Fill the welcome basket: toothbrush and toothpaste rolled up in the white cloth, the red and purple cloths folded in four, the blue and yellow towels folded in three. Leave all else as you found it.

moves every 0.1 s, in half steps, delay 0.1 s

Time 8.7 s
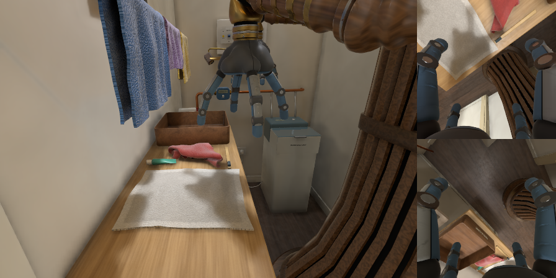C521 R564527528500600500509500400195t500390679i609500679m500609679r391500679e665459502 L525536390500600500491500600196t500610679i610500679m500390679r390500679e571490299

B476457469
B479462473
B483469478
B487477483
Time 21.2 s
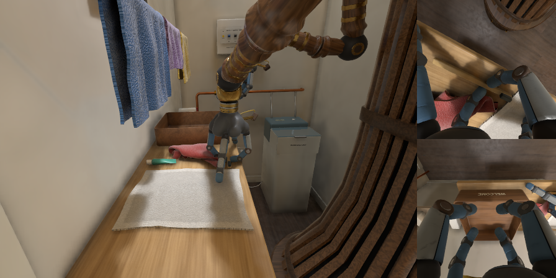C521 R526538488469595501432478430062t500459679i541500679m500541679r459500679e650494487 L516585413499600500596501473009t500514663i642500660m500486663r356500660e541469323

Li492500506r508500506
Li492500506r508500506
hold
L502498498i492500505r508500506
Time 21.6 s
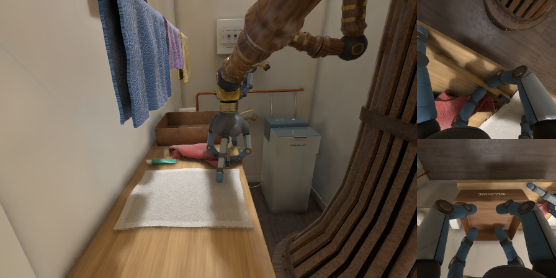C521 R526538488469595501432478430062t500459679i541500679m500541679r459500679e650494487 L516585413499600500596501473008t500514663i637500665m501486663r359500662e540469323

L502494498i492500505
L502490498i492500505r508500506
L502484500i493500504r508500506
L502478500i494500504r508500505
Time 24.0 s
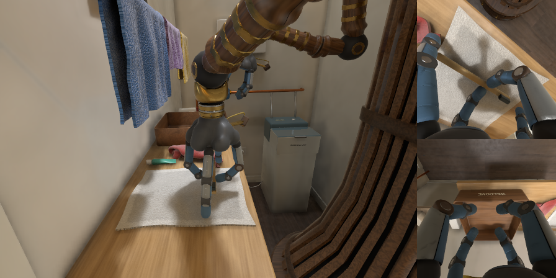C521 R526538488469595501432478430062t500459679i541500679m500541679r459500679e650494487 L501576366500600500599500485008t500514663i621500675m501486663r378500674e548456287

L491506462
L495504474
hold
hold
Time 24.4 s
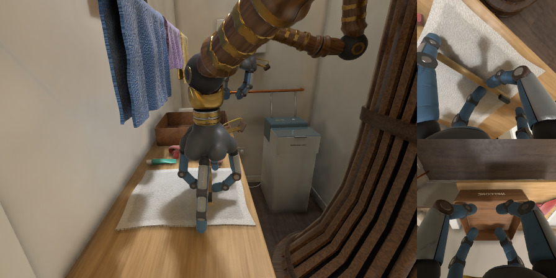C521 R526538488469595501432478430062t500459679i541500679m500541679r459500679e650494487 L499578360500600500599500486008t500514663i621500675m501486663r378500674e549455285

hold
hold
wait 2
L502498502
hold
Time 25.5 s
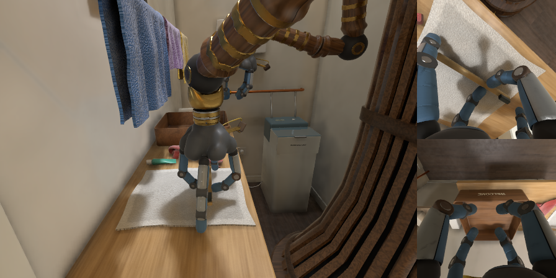C521 R526538488469595501432478430062t500459679i541500679m500541679r459500679e650494487 L499578361500600500599500486008t500514663i621500675m501486663r378500674e549456286

L502508498502504500500
L502508500e493498507
L502510500500502502500
L502508498500504502500
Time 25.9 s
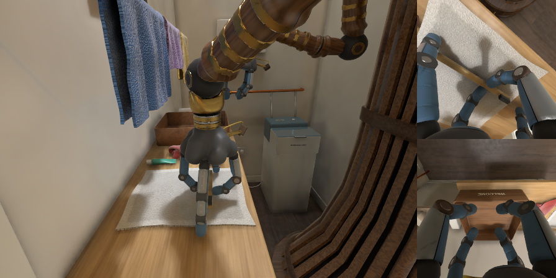C521 R526537488469595501432478430062t500459679i541500679m500541679r459500679e650494487 L499580361500600501599500484008t500514663i621500675m501486663r378500674e549456286

L502504500
hold
L502500500
hold
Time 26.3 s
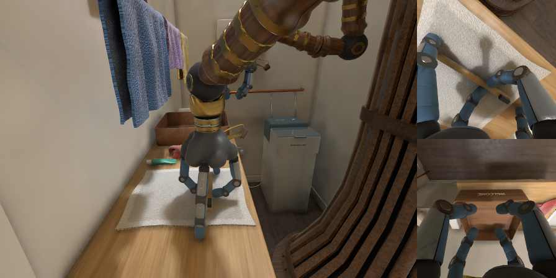C521 R526538488469595501432478430062t500459679i541500679m500541679r459500679e650494487 L499581360500600501599501483008t500514663i622500675m501486663r378500674e549456286

hold
L502500500498500500500t500497498i500500499
L502502500t500498499i506500496m499503498r494500497
Lt500504500i516500490m499496499r484500490
L502502500t500503500i520500487m500497500r482500488
Lt500508500i517500487m500492500r485500489
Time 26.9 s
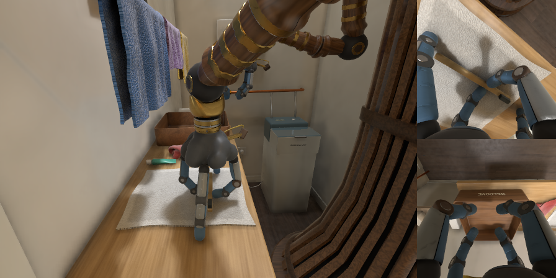C521 R526538488469595501432478430062t500459679i541500679m500541679r459500679e650494487 L499582360500600500599500483013t500517663i636500666m500484662r365500667e549457287

Lt500507500i510500492m500493501r489500491
hold
hold
hold
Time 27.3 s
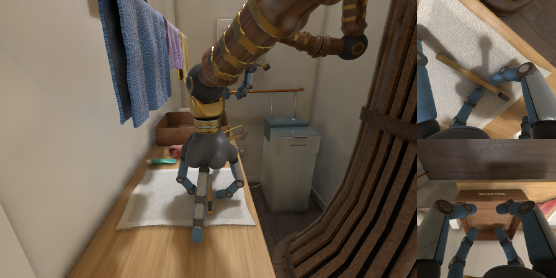C521 R526538488469595501432478430062t500459679i541500679m500541679r459500679e650494487 L499582360500600500598500483027t500523663i646500657m500477663r355500658e549457287

Lt500501500m500498500
hold
Lt500502500m500497500
L502492500m500498500
L502486500t500502500m500498500
L502478498500502500500
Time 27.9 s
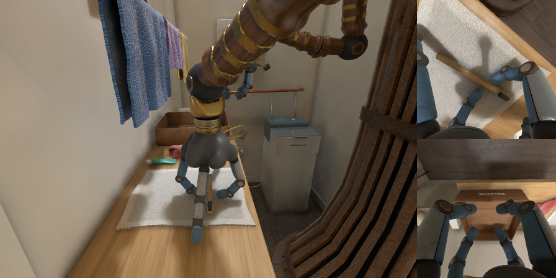C521 R526538488469595501432478430062t500459679i541500679m500541679r459500679e650494487 L499581360500600500599500483032t500526663i646500657m500474663r355500658e549456286

L504472499498504500500t500502500m500498500
L504470499
L504470499500504500500t500502500m500498500
L507472493500506500500t500502500m500498500
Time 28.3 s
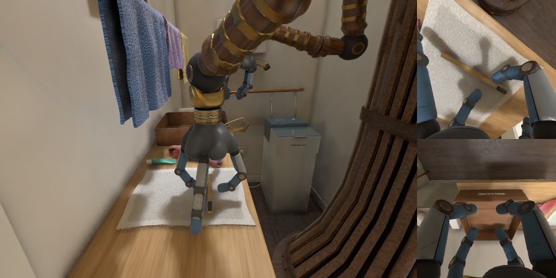C521 R526538488469595501432478430062t500459679i541500679m500541679r459500679e650494487 L500575360500600499598500481036t500528663i646500657m500472663r354500658e548453283

L511474488500508500500t500502500m500497500
L514474480500512502500t500503500m500497500e499474473
L520474473499514506500e505470466
L525474468499516506500t500504500m500496500
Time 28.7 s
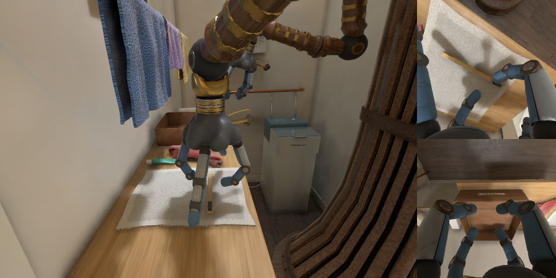C521 R526538488469595501432478430062t500459679i541500679m500541679r459500679e650494487 L502570357498600499596502473042t500531663i646500657m500469663r354500658e549448277

L527474467501518506500t500502500m500498500
L528476463498518508500t500503501m500496502
L528476463498518508500t500502502
L524478464498516508500t500503504m500496505
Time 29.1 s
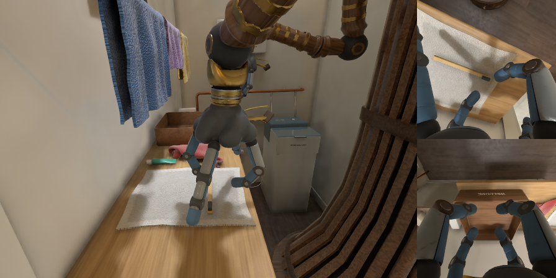C521 R526538488469595501432478430062t500459679i541500679m500541679r459500679e650494487 L507564349492600499591507460049t500534663i646500657m500466664r354500658e555441267

L523482468499514506500t500502503m500497503
L520486473499512504500t500505506m500496505
L516488481497510504500
L510494490t500502503
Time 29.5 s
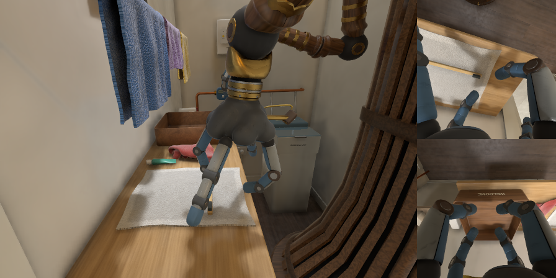C521 R526538488469595501432478430062t500459679i541500679m500541679r459500679e650494487 L511561342487599500586511450058t500539670i646500657m500461669r354500658e559436261

L505498497500502500500
Lt500499499
hold
Lt500501500
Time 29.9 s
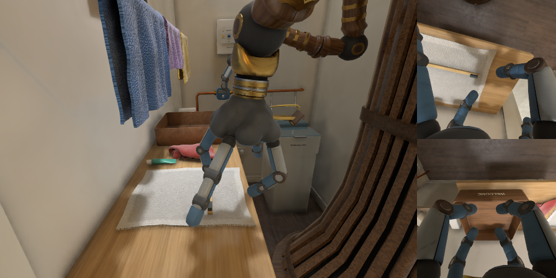C521 R526538488469595501432478430062t500459679i541500679m500541679r459500679e650494487 L512560341487599500585511449059t500539671i646500657m500460671r354500658e559435261

Lt500510505i495500504m500491505r505500504
Lt500532512i483500512m500469511r516500512
Lt500552511i472500518m500446510r527500518
Lt500555503i471500516m500445503r529500516
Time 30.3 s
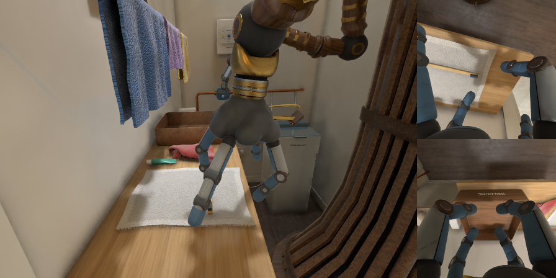C521 R526538488469595501432478430062t500459679i541500679m500541679r459500679e650494487 L512560341487599500585511449144t500582684i625500672m500419683r374500672e559435261

Lt500535497i479500510m500460497r521500510
Lt500518496
Lt500508497
Lm500498499
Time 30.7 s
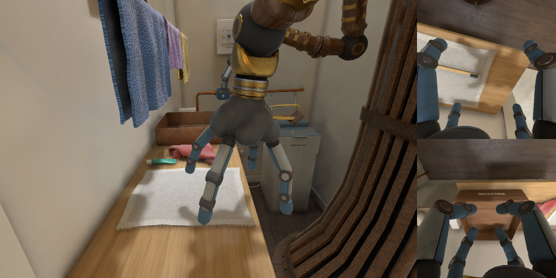C521 R526538488469595501432478430062t500459679i541500679m500541679r459500679e650494487 L512560341487599500585511449196t500609679i610500679m500391679r389500679e559435261

Lt500501499
R502500500 Lt500496500i497500500m500503499r503500500
R498502487500500502500 L504498501t500494502i495500502m500505502r505500502
R493504472 L507496497500502502500t500497501i498500500m500501500r502500500e496492499
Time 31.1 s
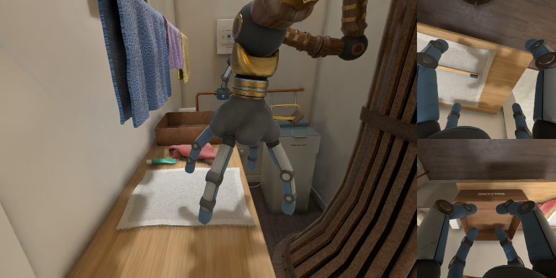C521 R526538485469595501432478430062t500459679i541500679m500541679r459500679e650494487 L512560341487599500585511449193t500606679i606500680m500394680r393500680e559435261

R489504461499500504500 L509496496500504502500m500501500r501500500
R487506454 L509496496500504502500t500497500i495500501m500506501r505500501
R486510450499500504500 L511496494500504502500t500500499i499500499m500500499r501500499
R482510445499498506500 L514494493500506502500t500497499i497500499m500503499r503500499
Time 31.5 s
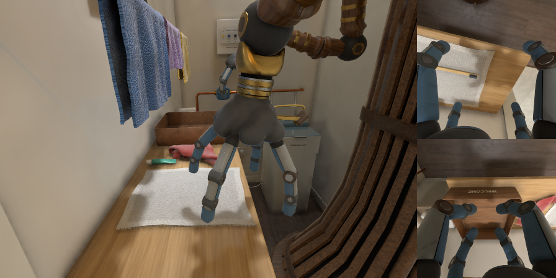C521 R522540476466594500432476430062t500459679i541500679m500541679r459500679e648495486 L514559339485599500583513446188t500604679i603500680m500397680r396500680e560434259

R479510441501500506500 L514494493498506502500t500497500i498500499m500502499r502500499
R478512438501500506500 L513494495497506504500t500496500i496500500m500504500r504500500
R476512436499500506500 L513494495499506504500t500497500i495500500m500504500r505500500
R476512436499500506500 L514494493500504502500t500495500i495500500m500504500r505500500
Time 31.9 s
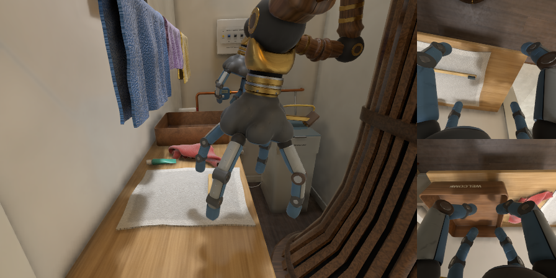C521 R517542462462593501434474430062t500459679i541500679m500541679r459500679e643496484 L516558338483599500580514442180t500600679i599500679m500400679r400500679e562432257

R474514436499498506500 L514494491500504502500t500497500i495500500m500504500r504500500
R472512435498498508500 L514494493500506502500t500495500i495500500m500504500r504500500
R472514437499500506500 L514494493499506504500t500498500i495500500m500504500r504500500
R471514441499500506500 L513494495497506504500t500496500i495500500m500504500r504500500
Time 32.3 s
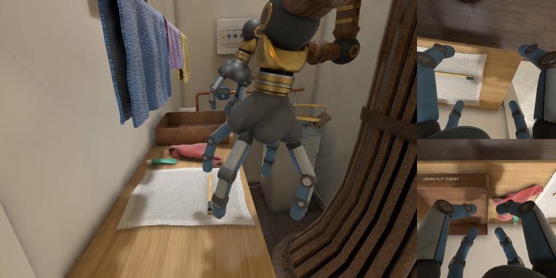C521 R510546448458591501435471430062t500459679i541500679m500541679r459500679e637498480 L519557335481598500578515439170t500595679i593500679m500406679r406500679e564430255

R472514445499500506500 L513494495498506502500i495500500m500504500r505500500
R471514449 L513496495500504502500t500495500i495500500m500504500r505500500
R470514455499500504500 L511496494500504502500t500492500i495500500m500504500r505500500
R471514462 L511496496500504502500t500495500i495500500m500504500r505500500
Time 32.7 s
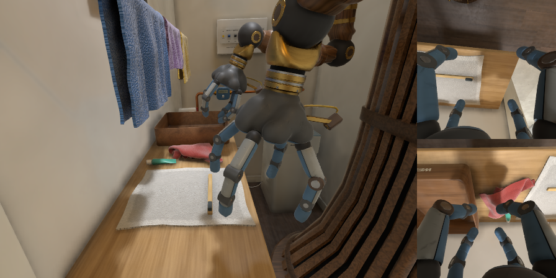C521 R503549436456590501436469430062t500459679i541500679m500541679r459500679e630500476 L521557334479598500575516436159t500589679i587500679m500410679r411500679e566429254

R470512465499500504500 L511496496500504502500t500493500i495500500m500504500r505500500
R469514469 L509496496498504502500t500497500i495500500m500507500r505500500
R467516471499500504500 L509496496t500494500i495500500m500504500r505500500
R461516470 L509496496500502502500t500498500i495500500m500505500r505500500
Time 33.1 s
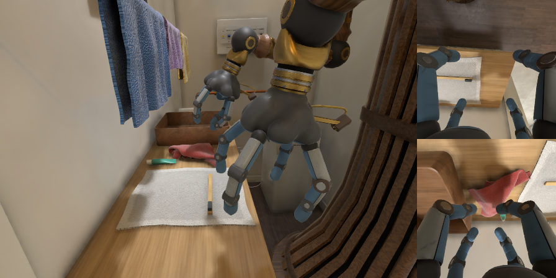C521 R495553428453588501436467430062t500459679i541500679m500541679r459500679e622501471 L523556332478598500573516434146t500582679i581500679m500416679r417500679e567428252

R461518472500498502500 L509496496499504504500i495500500m500505500r505500500
R459518471 L509498496t500497500i495500500r505500500
R457518471499500504500 L509498496500502502500t500498500i495500500m500505500r505500500
R457518473 L509496496500504502500t500495500i495500500m500505500r505500500
